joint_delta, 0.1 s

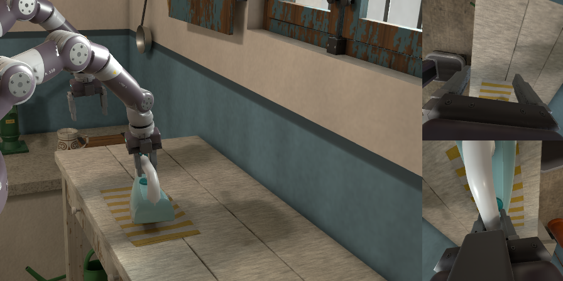R joints -23 43 19 71 4 37 118, 544 27 150, 15 11 -98, -98 15 -13, 34. L joints 27 26 20 86 0 42 -116, 472 395 218, 10 5 -99, 100 0 10, 94. Torso joints 742. Camera 26 -1421 795, 42 84 -34, 90 -43 5

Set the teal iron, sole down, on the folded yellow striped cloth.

R471542484456490514535490 L500499501502501499500500
